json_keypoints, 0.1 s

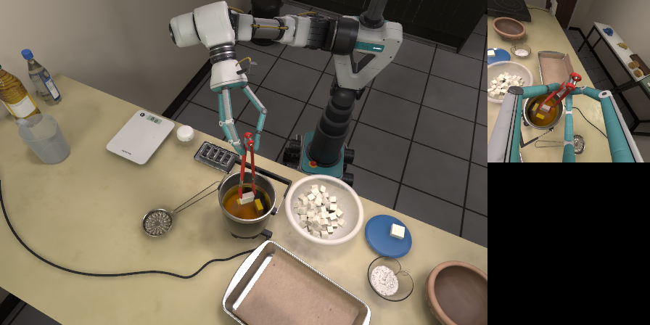R 751 -332 390, 66 37 -65, 49 -87 0, 11, tips 0 -26 198, 4 2 198, -4 3 199. Base. Camera 1233 -253 1040, -57 -9 -82, -20 98 3
{"arm": {"points": [671.8, -377.1, 468.6, 743.7, -319.2, 390.5, 758.7, -345.8, 390.5], "thumb": [0.0, -26.3, 198.3], "index": [3.6, 2.2, 198.0], "middle": [-3.5, 2.6, 199.2]}, "base": [0.0, 0.0, 0.000]}

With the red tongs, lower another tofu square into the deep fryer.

{"arm": {"points": [698.0, -361.8, 452.0, 766.5, -297.5, 373.9, 788.7, -337.0, 374.0], "thumb": [0.0, -5.7, 192.4], "index": [-21.3, -11.9, 185.0], "middle": [23.4, -13.4, 184.2]}, "base": [0.0, -0.1, 0.000]}
